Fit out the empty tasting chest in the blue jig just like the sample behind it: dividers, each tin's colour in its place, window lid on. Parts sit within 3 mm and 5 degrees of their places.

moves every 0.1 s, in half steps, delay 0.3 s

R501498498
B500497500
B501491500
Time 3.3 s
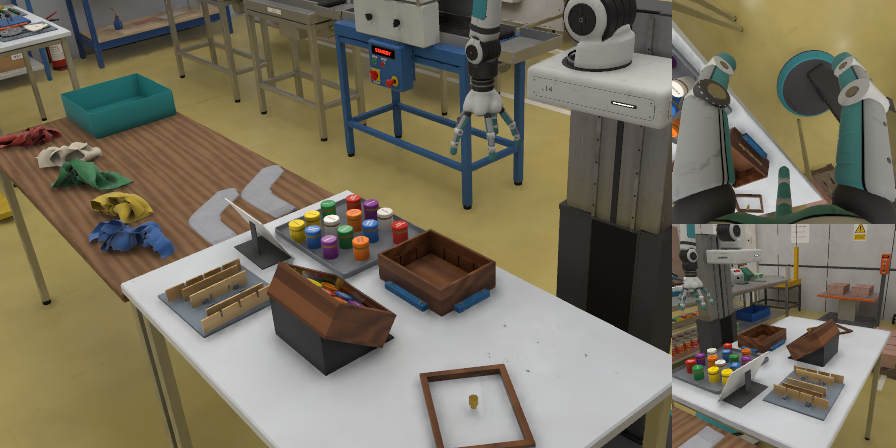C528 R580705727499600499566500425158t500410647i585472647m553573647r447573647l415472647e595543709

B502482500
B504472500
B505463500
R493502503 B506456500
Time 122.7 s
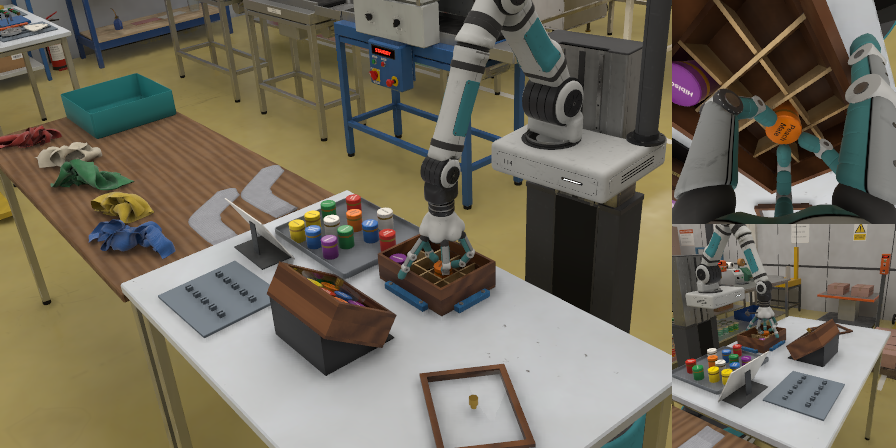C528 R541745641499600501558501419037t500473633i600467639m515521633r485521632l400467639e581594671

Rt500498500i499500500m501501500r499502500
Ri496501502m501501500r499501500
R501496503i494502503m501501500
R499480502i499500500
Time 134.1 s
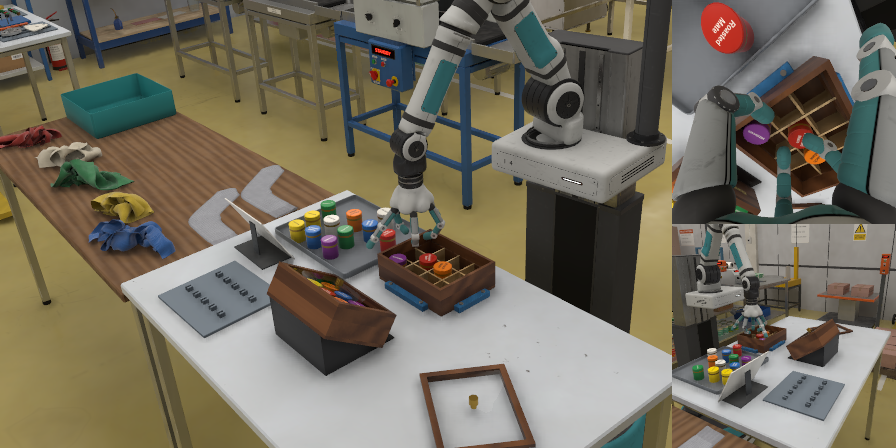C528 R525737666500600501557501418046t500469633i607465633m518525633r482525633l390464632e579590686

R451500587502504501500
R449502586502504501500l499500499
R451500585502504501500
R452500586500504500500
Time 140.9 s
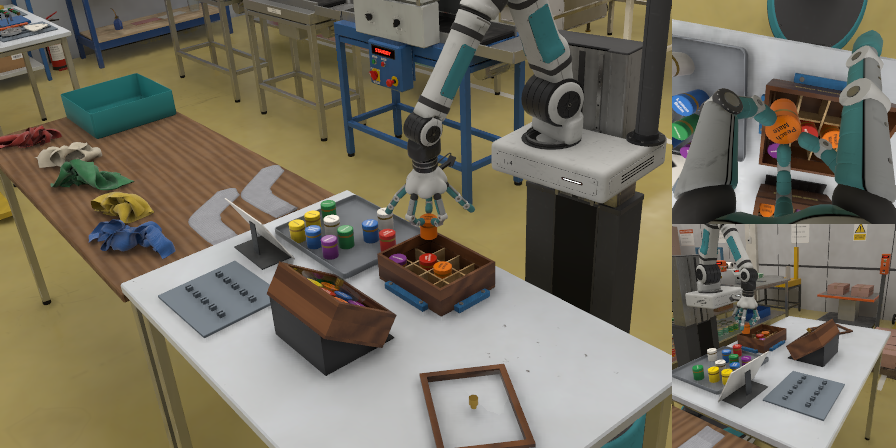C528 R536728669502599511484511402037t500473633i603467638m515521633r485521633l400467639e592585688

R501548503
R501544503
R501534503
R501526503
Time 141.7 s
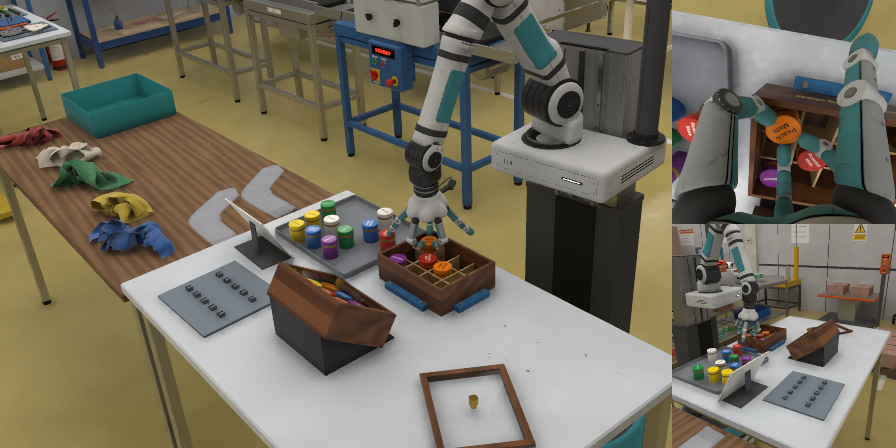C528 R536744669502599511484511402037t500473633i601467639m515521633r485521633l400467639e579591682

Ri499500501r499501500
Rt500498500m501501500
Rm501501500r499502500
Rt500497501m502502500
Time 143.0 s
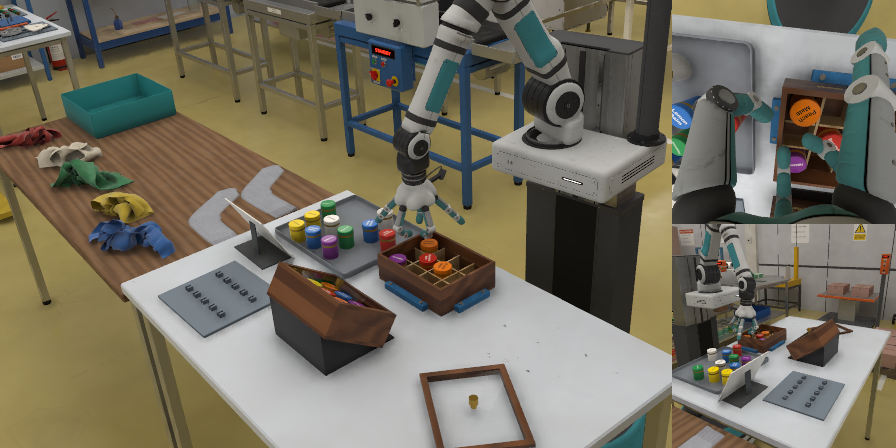C528 R528737675502599510477510403046t500468633i607465635m518525633r482525633l394466635e580590687

R415500569497528505500l498499498
R417500570497528505500
R417500570498530503500
R416502568496530502500
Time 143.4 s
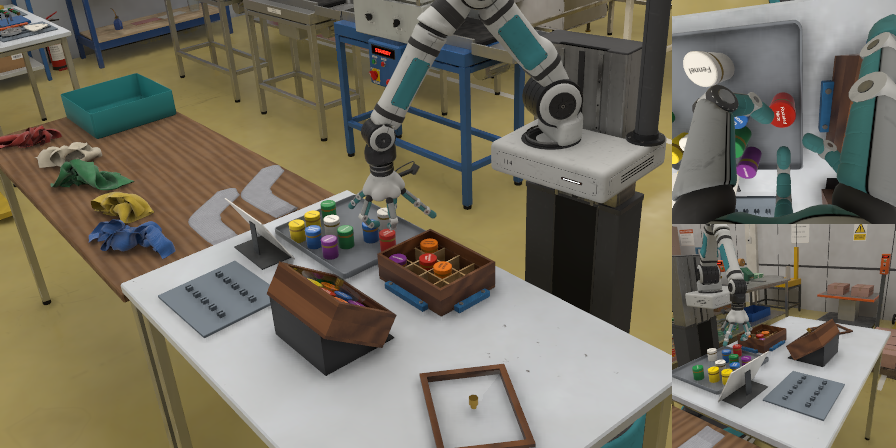C528 R509737690502600507458507409046t500469632i612464630m518525633r481525633l388464630e571594693

R416502568496528502500
R418500569498528503500
R418500569498528503500
R419500567498526503500
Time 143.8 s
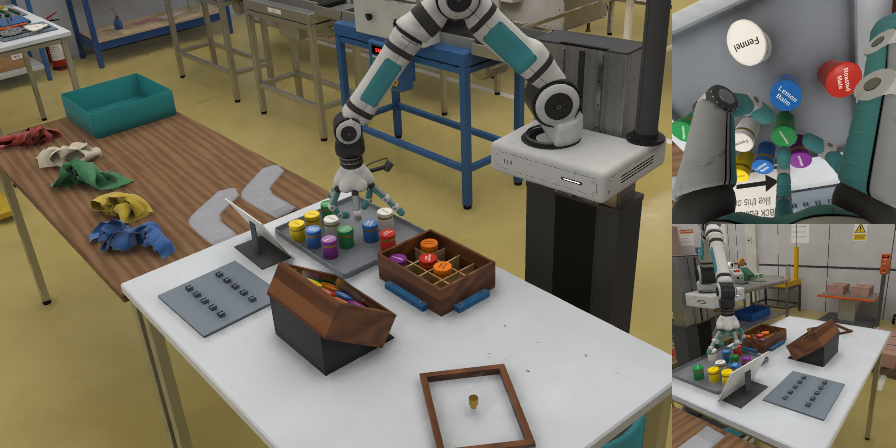C528 R490738704502600503439504420046t500469632i612464630m518525633r481525633l387463629e561601700

R424500563498522503500
R433498557498516503500
R449498543499512502500
R466498528499508502500
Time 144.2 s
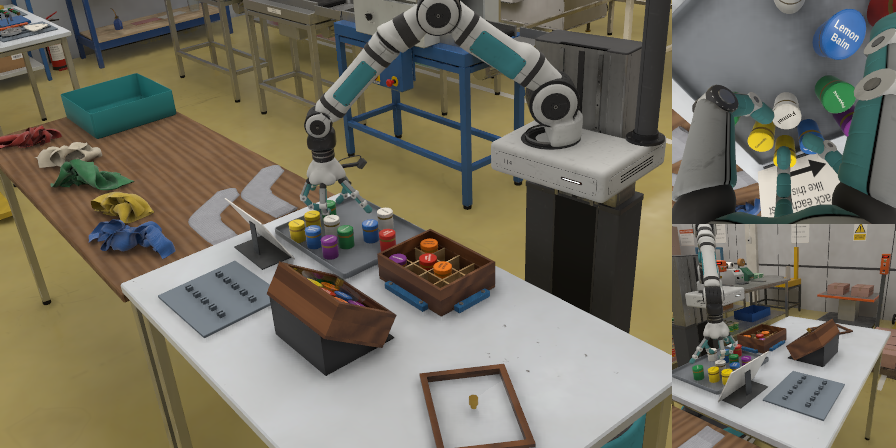C528 R472738718501600501425502434046t500469632i612464629m518525633r481525633l387463629e552610708

R484498514
hold
hold
hold
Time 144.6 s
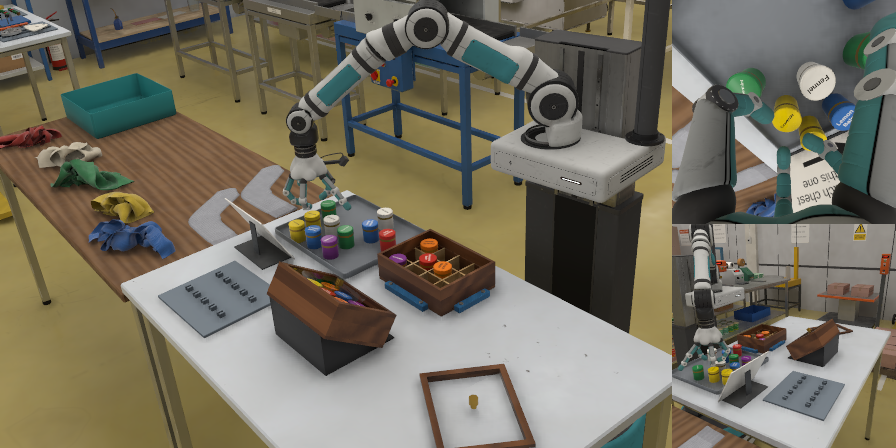C528 R462738727500600500420500440046t500469632i612464630m518525633r481525633l387463629e546619712

hold
hold
R504498498
hold
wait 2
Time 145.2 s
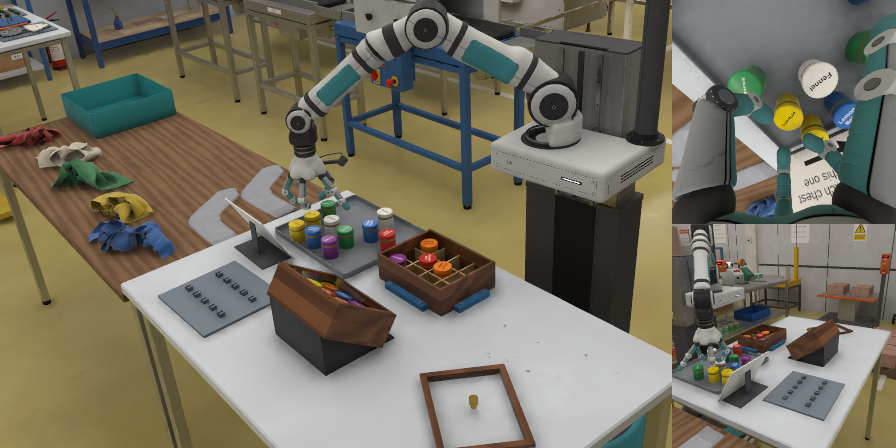C528 R461738727500600500420500440046t500469632i612464629m518525633r481525633l387463629e545619713

R500516496
R500534493
R500540493
R502530497
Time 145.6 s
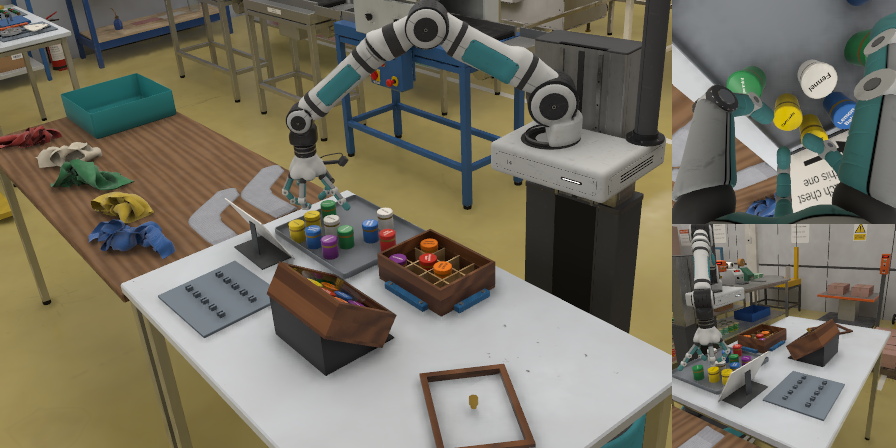C528 R461739727500600500420500440046t500469632i612464629m518525633r481525633l387463629e546619713

R503514499
hold
hold
Rt500502500m498497499r503497499
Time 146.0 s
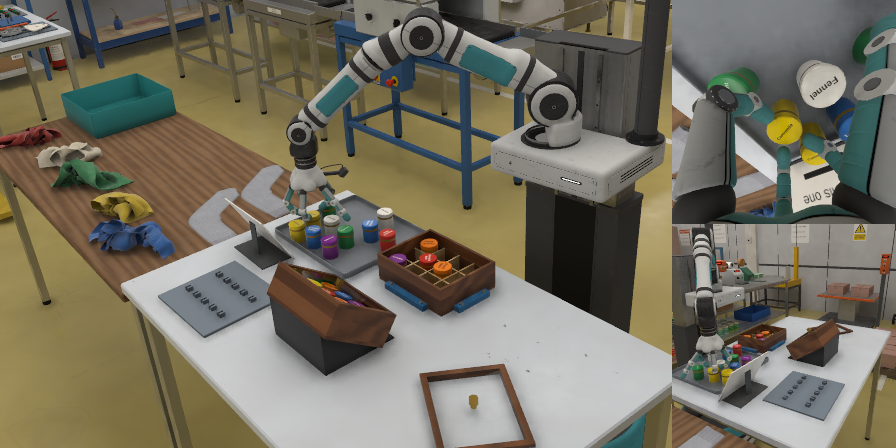C528 R461747725500600500420500440046t500469632i612464629m518525633r481525633l387463629e543623712

Rt500504500m497495499r504496499
hold
Rm497496500r503496500
Rt500503500
Rm499500500r500499500
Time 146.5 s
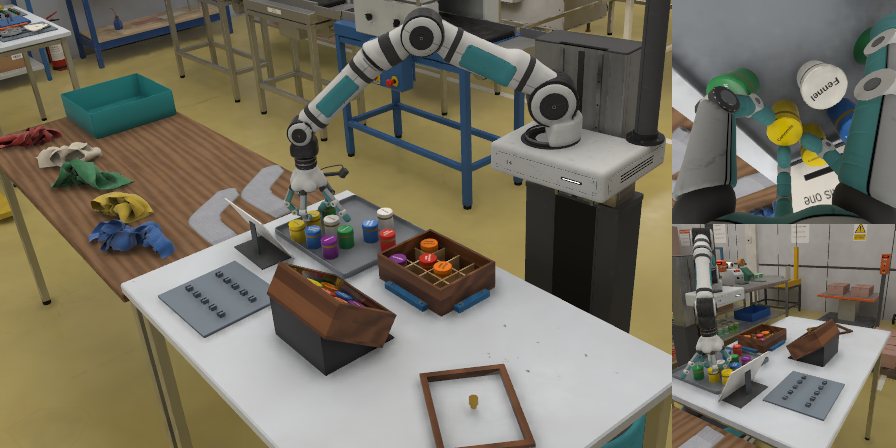C528 R461747725500600500420500440040t500471632i612464629m516522632r484522632l387463629e543624713

Rt500504498i495501504m499499498r501499498l505502504
Ri494502505m499499498l506502505
R503492499t500503498i494502505l506502505
R503478499i494502505m499498499l505502504
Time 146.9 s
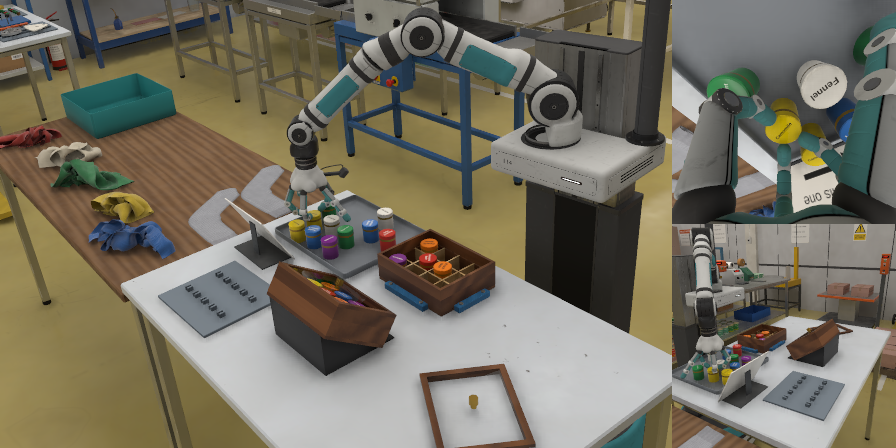C528 R461746725500600500420500440037t500473633i612464630m515521633r485521633l388463629e543624713

R503454499t500502499i494502504l505502504
R502430501500498500500i494502504l505502504
R512420489500496500500
R531422470500494500500r501498499l504501503
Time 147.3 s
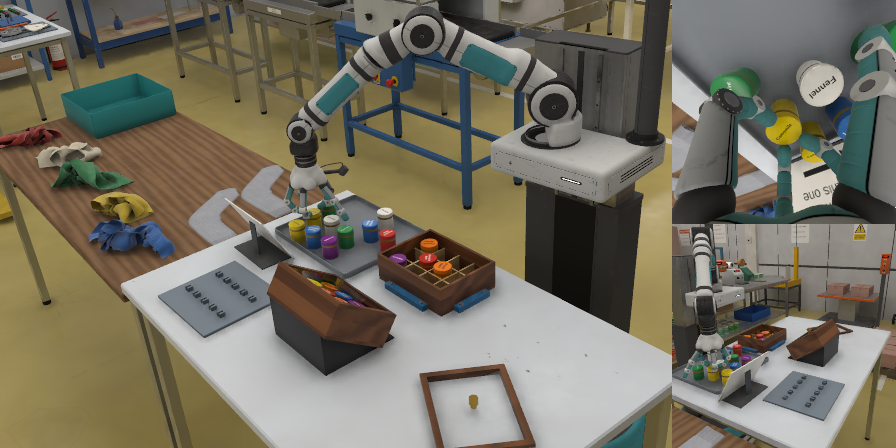C528 R461744725500600500420500440037t500473633i605466636m515521632r485522632l395466635e543623712

R553442451500492500500
R570470435500490500500
R578492426501490498500
R579498425501490498500
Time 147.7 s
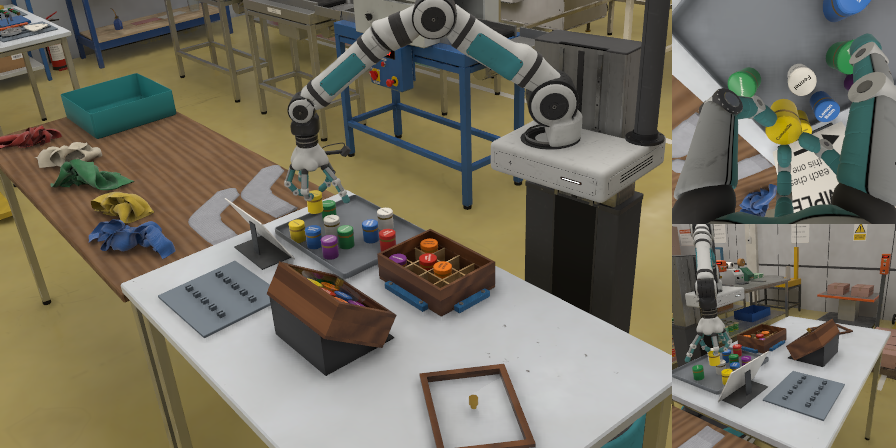C528 R465728721500600500422500438037t500473633i600467639m515521632r485522632l399467639e550613710

R579498425500490500500
R578500426498490499500
R578500426498490499500
R579500425498490499500
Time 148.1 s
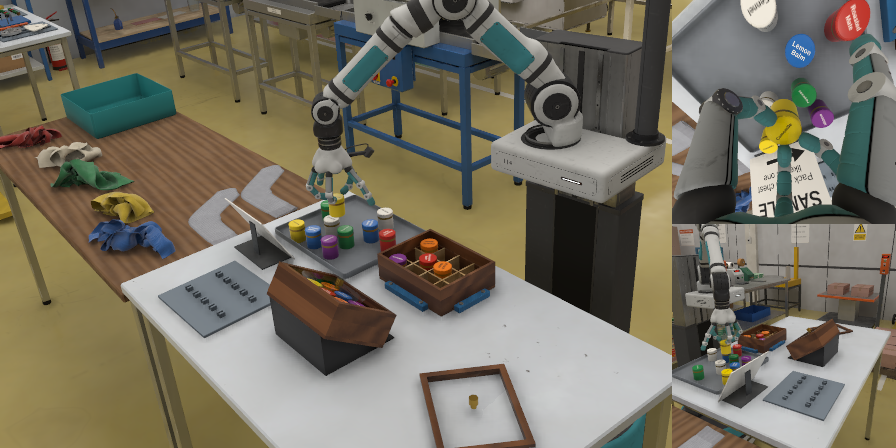C528 R481727706500600501427500432037t500473633i600467639m515521632r485522632l401468640e560602703

R579500425500490500500
R578502426500490500500
R578502426498490499500
R578500426498490499500
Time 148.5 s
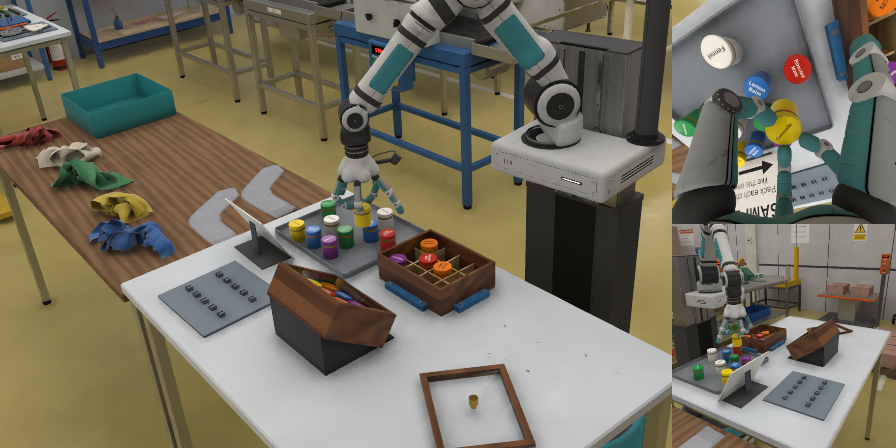C528 R498727690500600500432500427037t500473633i600467639m515521632r485522632l401468640e570594697

R576500430498492499500
R570500435498494499500
R558500447498494499500
R541500462
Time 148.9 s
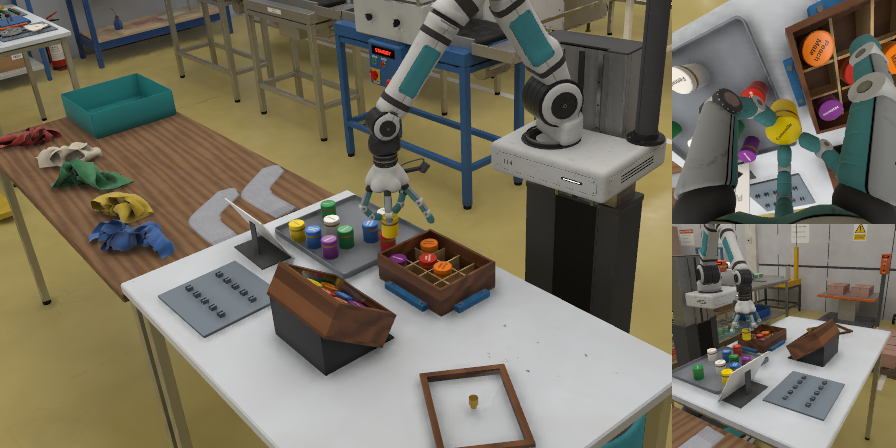C528 R515728674499600501438500422037t500473633i600467639m515521632r485522632l401468640e580589691

R523500479
R510498492
hold
hold
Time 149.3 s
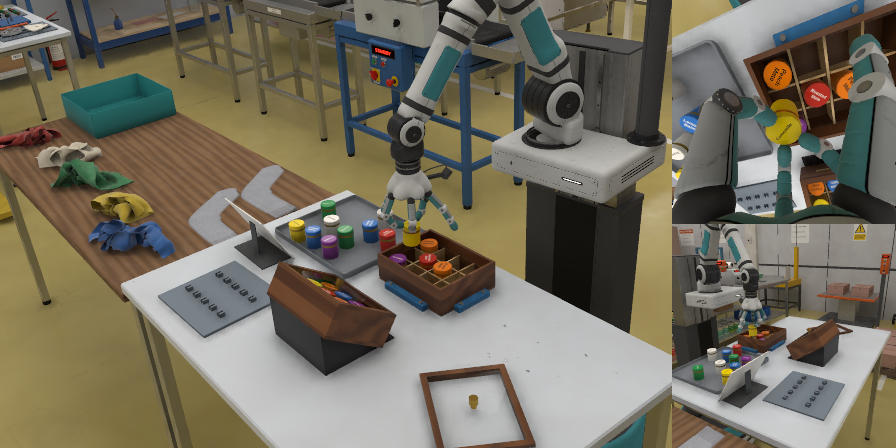C528 R526728663499600500440500420037t500473633i600467639m515521632r485522632l401468640e586587688

hold
hold
hold
R500500504
hold
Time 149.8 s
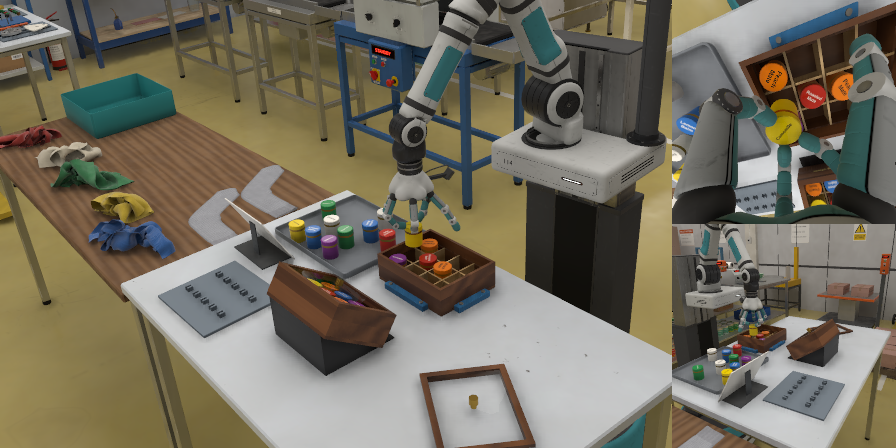C528 R526728662500600500440500420037t500473633i600467639m515521632r485522632l401468640e587587687

hold
hold
R500510500
R500524500
R500538500
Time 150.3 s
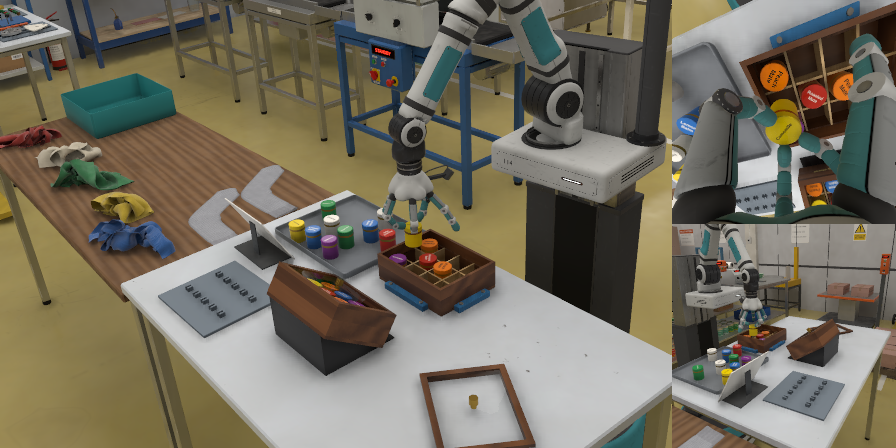C528 R526728663500600500440500420037t500473633i600467639m515521632r485522632l401468640e586587687

R500546500499498502500
R502548501
R503544502
R501534503
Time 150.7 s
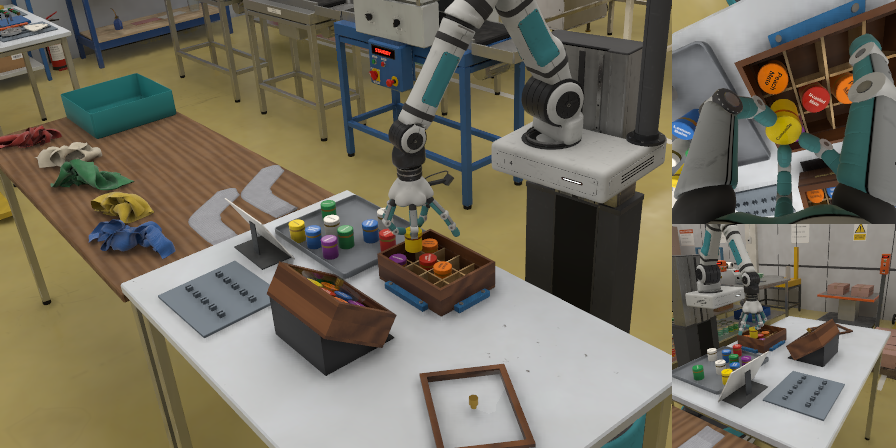C528 R526733662500600500440500420037t500473633i600467639m515521632r485522632l401468640e582589686

R501524503
R501516503
R502508501r500499500
R502504501t500501500m500499500
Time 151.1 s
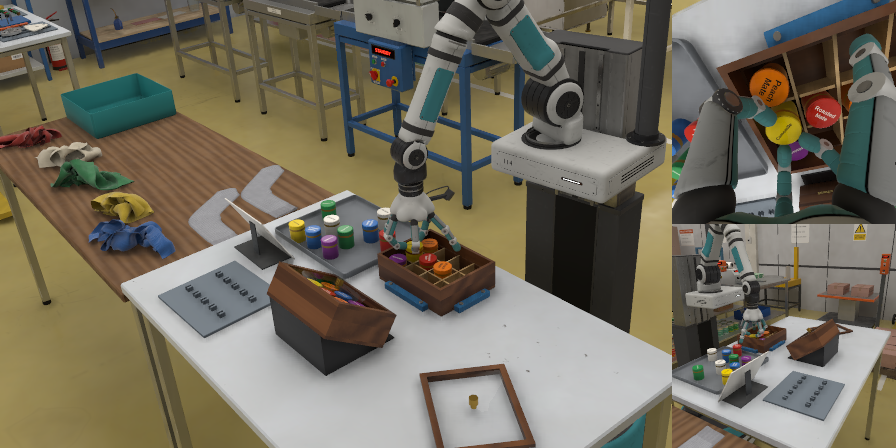C528 R526743662499600500441499419037t500473633i600467639m515521632r485522632l401468640e575593683

Rt500499500m500501500r500501500
R501502503m501501500r500501500
Rt500498500r499501500
Rm501501500r499501500
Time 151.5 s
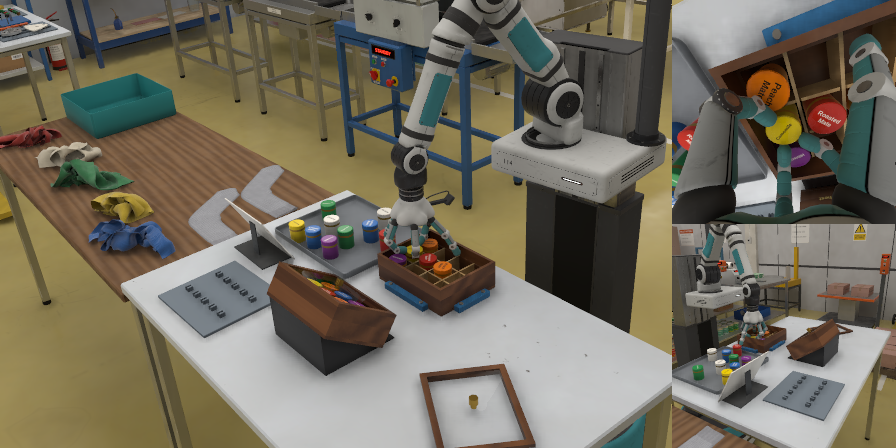C528 R526745662499600500441499419037t500473633i600467639m515521633r485522632l400467639e574594682

hold
R502498501t500499500
R501480503t500499500l502501501
R496462510498502499500t500498500m501501500r499501500
R480458535498506499500t500498500i504499498m502502500r498502500l497499498
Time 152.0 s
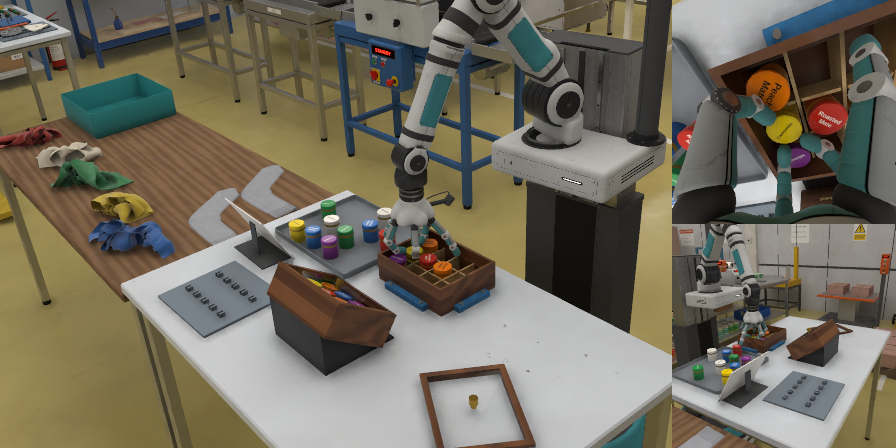C528 R526745662499600500441499419040t500472633i600467639m516522633r484523632l399467639e573594682

R461466561500510500500i508497494l491497494
R447480580500512500500i509497493m501502500l490497493
R441494588501516498500i508498494l491497493
R439500592501518498500i505498495l494498495
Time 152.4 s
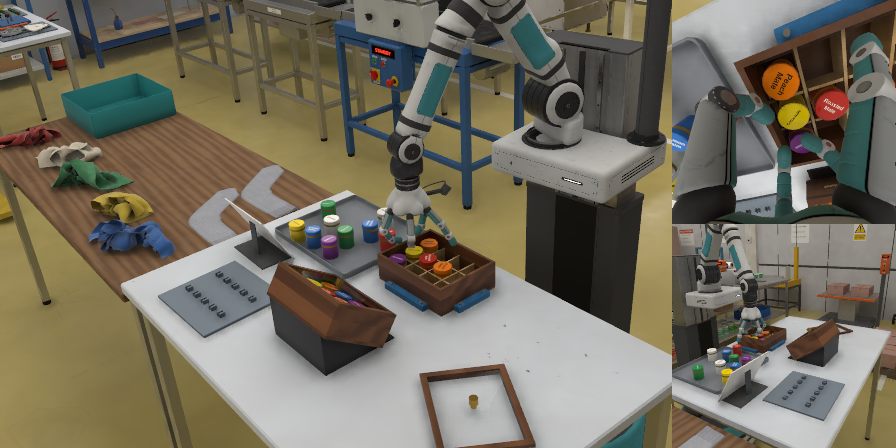C528 R523738667499600500438499421044t500470633i603467637m517524633r483524632l399467639e577592685

R441502593500518500500i503499497
R441500593502520501500l498499498
R442500591502520501500
R440500590502520501500
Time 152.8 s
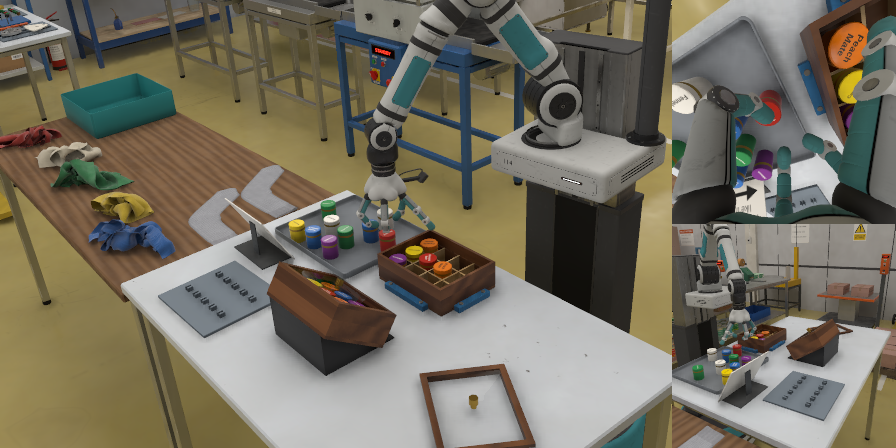C528 R510737685500600499430500429046t500469633i611464631m518525633r482525632l389464631e572593693

R442502591502522501500l499500499
R441502593502522501500
R441500593500520500500
R442500591500518500500
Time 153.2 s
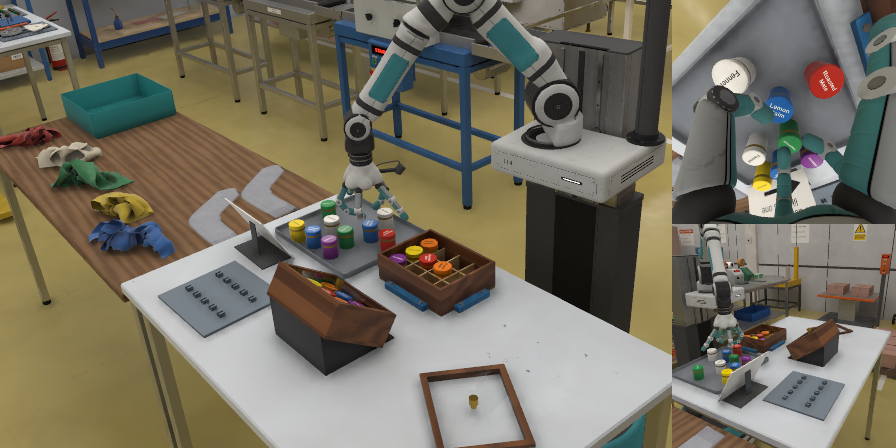C528 R497738705500600500420500440046t500469633i612464630m518525633r482525632l388463630e565598702

R443500589502518501500l498499498
R446500584502516501500
R453500574502512501500
R464500556502508501500
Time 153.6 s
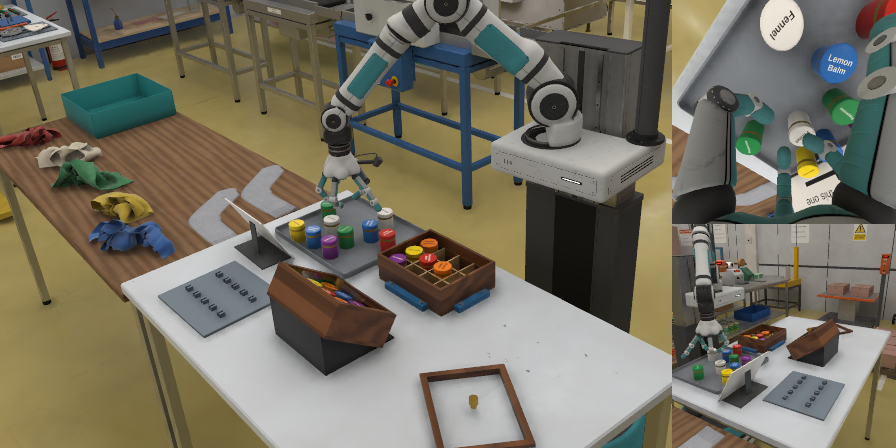C528 R483738725500600499412500453046t500469633i612464629m518525633r482525632l389464631e557605711

R476498537
R488498519502502501500
hold
R503498499
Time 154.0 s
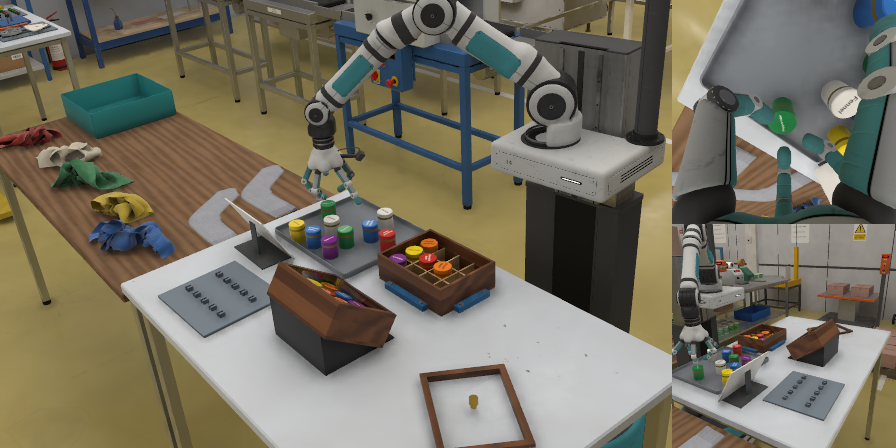C528 R473739739501600500408500460046t500469633i612464629m518525633r482525632l387463629e551613718

hold
hold
hold
R504498498
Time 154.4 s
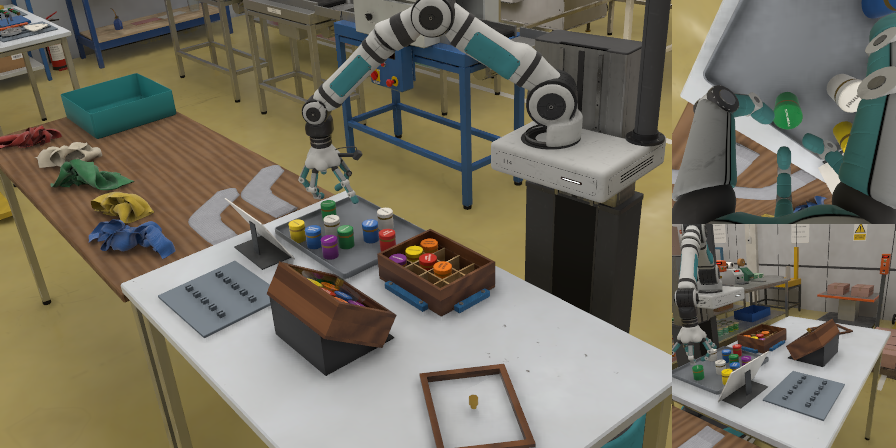C528 R472738740500600500408500461046t500469633i612464629m518525633r482525632l387463629e551614719

hold
R504496498
hold
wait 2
R502516497
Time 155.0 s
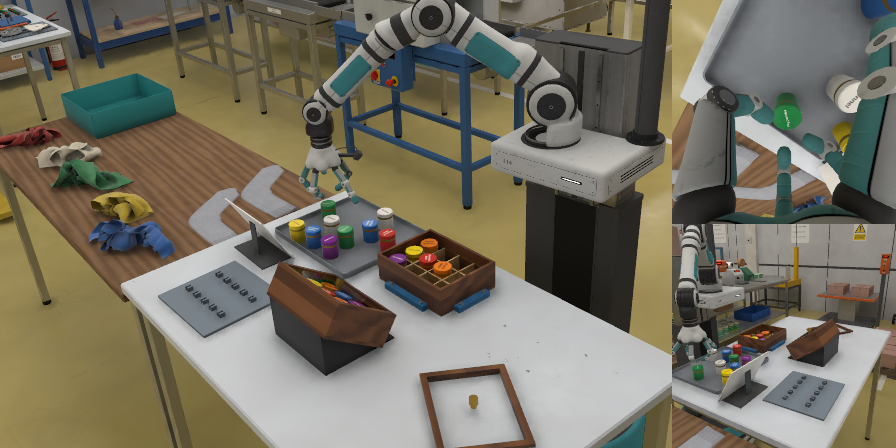C528 R472738740500600500408500461046t500469633i612464629m518525633r482525632l387463629e551614719

R502534497
R502540497
R501530498
R504516498
hold
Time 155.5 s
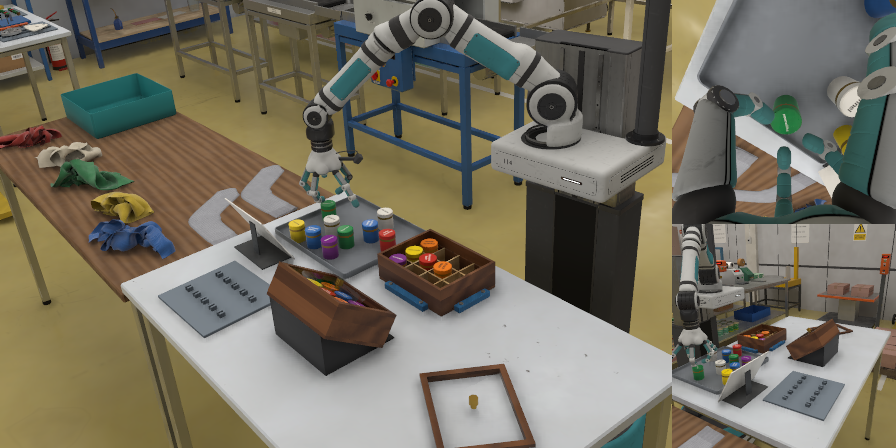C528 R472742740500600500408500461046t500469633i612464629m518525633r482525632l387463629e549616719

R503496499
Rm499498500r501499500
Rt500503500m497496500r503496500
Rm497496500
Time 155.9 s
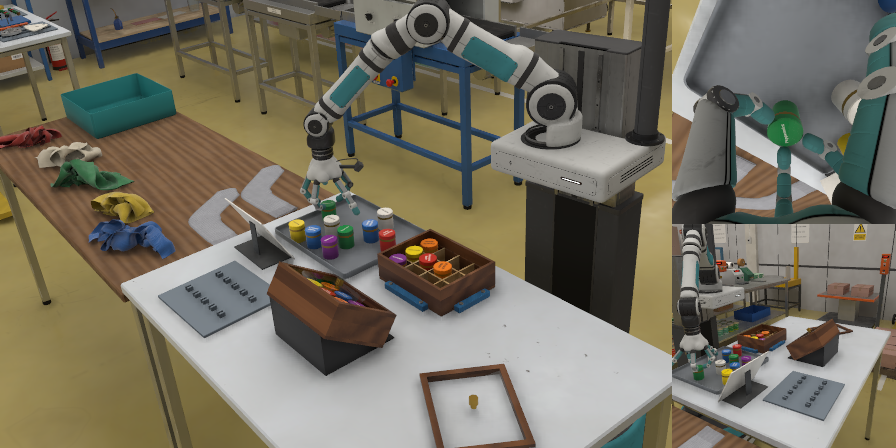C528 R472747739500600500408500461046t500469633i612464629m518525633r482525632l387463629e548618719

Rm497496500r503496500
Rt500503500m498497500r502497500
Rt500502500m500499500r500499500l501500500
Rt500503499i498501502m499499499r501499499l503501503
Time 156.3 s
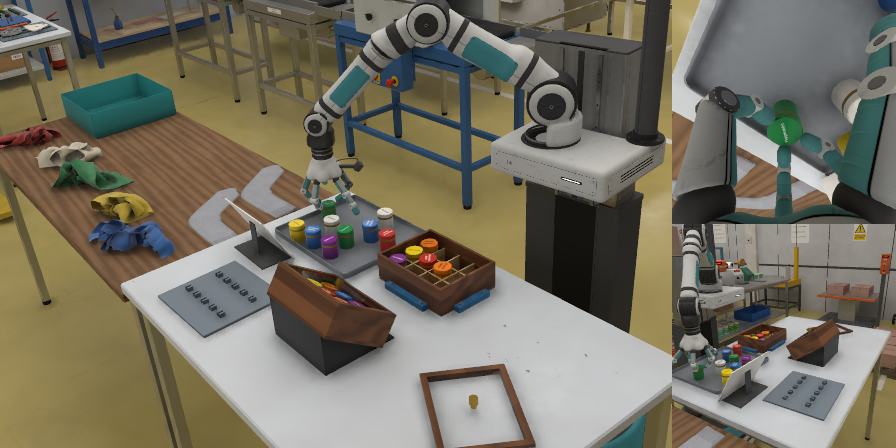C528 R472747739500600500408500461040t500471633i612464629m516522633r484522633l387463629e548618719

Ri496501503l504502504
R503496499t500503498i495502504m499498498r501498498l504501503
R503484499i495502504l503501503
R503468499
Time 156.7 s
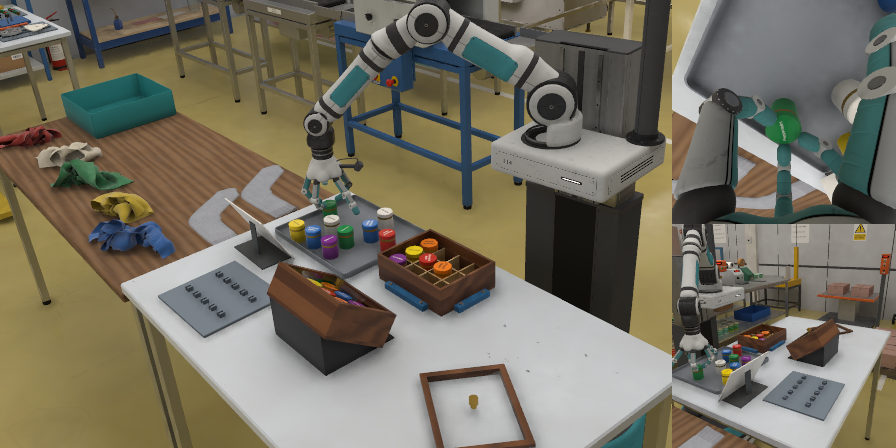C528 R472746739500600500408500461036t500473633i612464630m515521633r485521633l389464631e548618719

R503444499500502500500i497501503m499498499l504501503
R505428496498504499500i497501503l503501502
R516420482498506499500i496501503r502498499
R534426462500508500500i495502504l502501502
